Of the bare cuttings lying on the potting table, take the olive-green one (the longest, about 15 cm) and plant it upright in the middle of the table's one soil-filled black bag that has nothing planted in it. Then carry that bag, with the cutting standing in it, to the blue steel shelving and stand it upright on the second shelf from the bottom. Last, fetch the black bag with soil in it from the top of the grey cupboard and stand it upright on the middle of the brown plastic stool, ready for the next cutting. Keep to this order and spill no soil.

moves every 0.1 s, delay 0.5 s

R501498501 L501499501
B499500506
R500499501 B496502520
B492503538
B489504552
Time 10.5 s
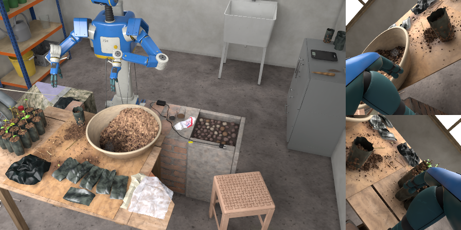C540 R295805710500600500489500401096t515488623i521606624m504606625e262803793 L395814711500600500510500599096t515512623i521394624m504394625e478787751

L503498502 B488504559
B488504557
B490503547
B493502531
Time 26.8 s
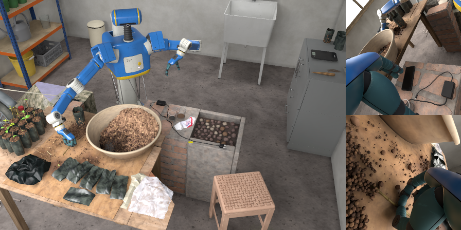C540 R332864603491598481590499456000t517535607i521548607m506544563e328809700 L500805746500600500579500562096t515512623i521394624m504394625e547792827

Rt500504498i500497499
hold
Rt500503498i500498499
Rt500501500i501500500
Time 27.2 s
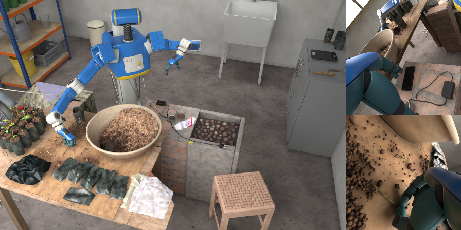C540 R332864603491598480590500456000t517535607i520549607m506544566e328808699 L500804746500600500579500562096t515512623i521394624m504394625e547792827

Rt500498500i500502501
Rt500496500i500504501
Rt500493500i499512501m500500501
Rt500489501i498516500m500499504
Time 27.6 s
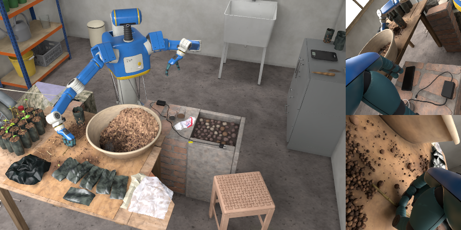C540 R332864603491598480590500456000t517535607i520548607m506544567e328808699 L500805746500600500579500562096t515512623i521394624m504394625e547792827

Ri498515500m500499505
Rt500496500i497509500m500500505
Rt500499499i499500500
Rt500500499m500500502
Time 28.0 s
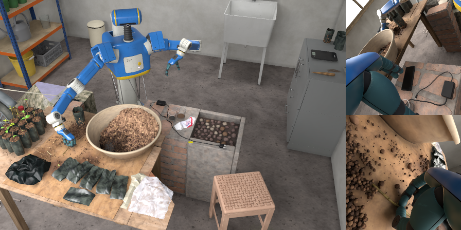C540 R332864603491598481590500456000t517534607i520550607m506544567e328809699 L500805746500600500579500562096t515512623i521394624m504394625e547792827

R500498502t500502499i500497500
R501497507499500501500t500505499i500498500m500500501
R502496511t500506499
R504497515
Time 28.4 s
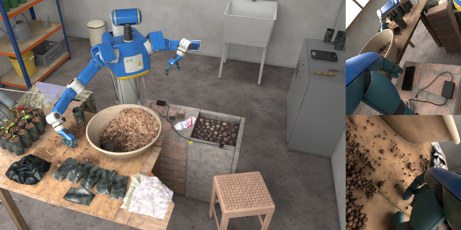C540 R332864603491598480590500456016t517524607i518567607m506543572e328809699 L500805746500600500579500562096t515512623i521394624m504394625e547792827

R505497515t500502500
R505499515
R504499513t500500501
R504499512
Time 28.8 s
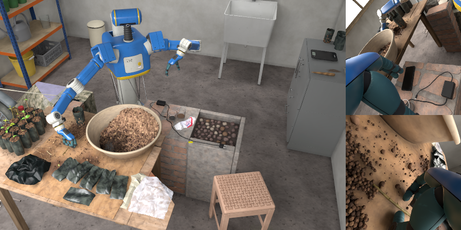C540 R332864603490598480590500456013t517526606i518564607m506543574e327809701 L500805745500600500579500562096t515512623i521394624m504394625e547792827

R503500509
R502500505
hold
hold
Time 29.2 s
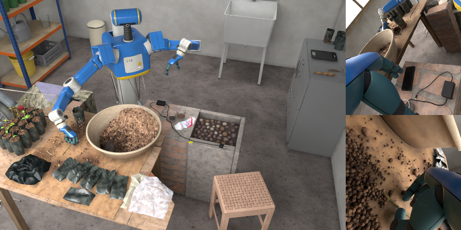C540 R334864609489597480589500455008t517531606i518564607m506544574e319812708 L500805746500600500579500562096t515512623i521394624m504394625e547792827

hold
Ri500500501
hold
R499499501
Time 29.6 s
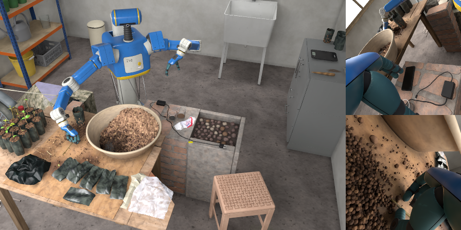C540 R335864612490597480589500455008t517530607i518564607m506544574e315813712 L500804746500600500579500562096t515512623i521394624m504394625e547792827

R499500501
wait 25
Ri499500501
hold
hold
Ri499500500
hold
hold
hold
hold
hold
hold
Rt500505500i500495501
Ri501495500
Ri501495500
Ri501495500
Ri500495500
Rt500501500
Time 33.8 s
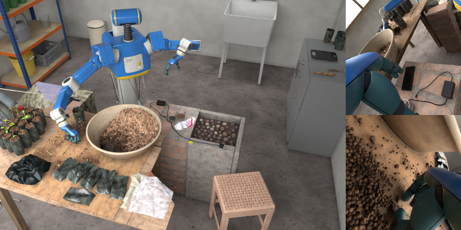C540 R335864612490597480590500455008t517531607i518563608m506544574e315813711 L500805746500600500579500562096t515512623i521394624m504394625e547792827

Rt500502500i500495500
Rt501503500
Rt501503500i501496500
Rt500501500i500498500
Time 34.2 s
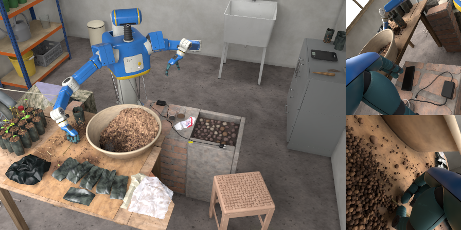C540 R335864612490597480590500455000t517536607i519557608m506544574e316813711 L500805746500600500579500562096t515512623i521394624m504394625e547792827

Rt500502498i500498499
Rt501504497i501496498m500500497
Ri501496498
Rt501505498m500500497
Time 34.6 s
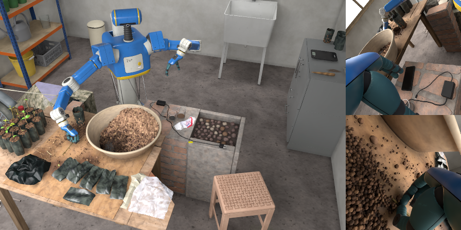C540 R335864612490597480590500455000t517537607i519552608m506544574e315813711 L500805746500600500579500562096t515512623i521394624m504394625e547792827

Rm500500497
Rm500500497
Rm500500497
hold
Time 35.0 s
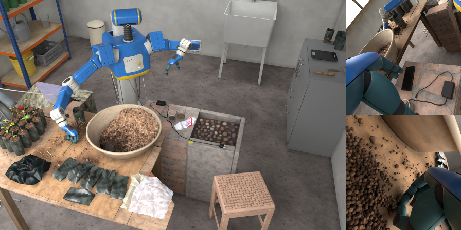C540 R335864612490597480590500455000t518537607i519552608m506544572e315813711 L500805746500600500579500562096t515512623i521394624m504394625e547792827

Rm500500497
R500498501
R500495501
R500491500m500500497
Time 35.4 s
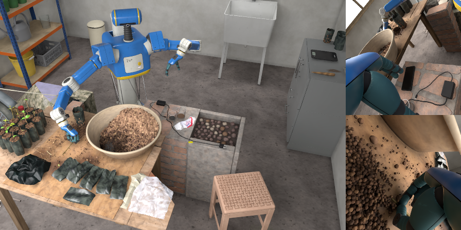C540 R335864612490597480590500455000t518537607i520552608m506544568e315813711 L500805746500600500579500562096t515512623i521394624m504394625e547792827

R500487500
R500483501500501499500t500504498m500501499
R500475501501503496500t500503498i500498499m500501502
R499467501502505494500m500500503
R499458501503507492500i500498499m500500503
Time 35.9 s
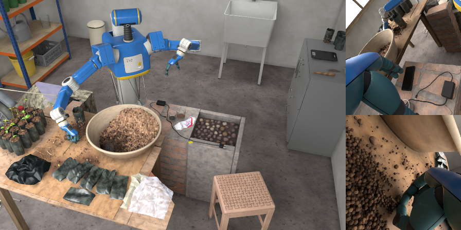C540 R335864613490597480590500455000t518537607i520552608m507544565e315813712 L500805746500600500579500562096t515512623i521394624m504394625e547792827

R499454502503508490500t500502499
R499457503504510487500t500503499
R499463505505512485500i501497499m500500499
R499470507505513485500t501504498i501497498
